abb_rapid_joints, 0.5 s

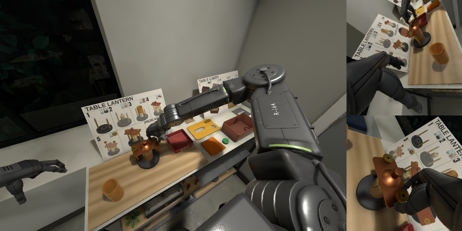R joints 114 49 -130 120 66 -34 45, 485 -136 136, -2 -1 -100, 79 62 -2, 17, tips 13 19 105, 14 60 106, 5 37 56, -8 35 50, -18 34 45. L joints 119 76 -120 121 107 -50 -20, 439 235 206, 0 0 -100, -53 85 0, 81, tips 13 11 103, 20 -89 104, 5 -90 105, -9 -34 55, -18 -33 50. Torso joints 771. Base. Camera 128 -41 591, 67 -37 -64, -49 -87 0
T_ROB_R: MoveAbsJ [114.0,49.2,-130.4,119.7,65.7,-33.6,45.3], vmax, fine, tool0;
T_ROB_R: g_MoveTo 17.3;
T_ROB_R: Set_thumb [13.1,18.6,104.5];
T_ROB_R: Set_index [13.6,60.3,105.6];
T_ROB_R: Set_middle [5.3,36.6,56.1];
T_ROB_R: Set_ring [-8.0,35.1,49.6];
T_ROB_R: Set_little [-18.4,34.5,44.6];
T_ROB_L: MoveAbsJ [119.1,75.7,-120.1,121.0,106.8,-49.5,-19.8], vmax, fine, tool0;
T_ROB_L: g_MoveTo 80.6;
T_ROB_L: Set_thumb [12.7,10.6,103.2];
T_ROB_L: Set_index [19.9,-88.9,104.3];
T_ROB_L: Set_middle [5.3,-89.5,105.2];
T_ROB_L: Set_ring [-8.6,-33.6,55.4];
T_ROB_L: Set_little [-18.2,-33.0,50.4];
Set_torso [771.2];
Set_base [0.0,0.0,0.0];

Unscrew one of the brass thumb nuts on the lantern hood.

T_ROB_R: MoveAbsJ [109.3,33.1,-122.6,121.1,58.7,-79.8,121.6], vmax, fine, tool0;
T_ROB_R: g_MoveTo 17.6;
T_ROB_R: Set_thumb [13.3,18.6,104.5];
T_ROB_R: Set_index [12.8,60.3,105.6];
T_ROB_R: Set_middle [5.3,36.6,61.1];
T_ROB_R: Set_ring [-8.0,34.5,53.9];
T_ROB_R: Set_little [-17.3,32.3,49.7];
T_ROB_L: MoveAbsJ [119.2,75.8,-120.0,121.0,106.9,-49.6,-19.8], vmax, fine, tool0;
T_ROB_L: Set_thumb [12.7,10.3,103.3];
T_ROB_L: Set_middle [4.8,-89.6,105.2];
T_ROB_L: Set_ring [-8.7,-34.0,55.4];
T_ROB_L: Set_little [-17.9,-33.0,50.4];
Set_base [-0.1,-0.1,0.0];
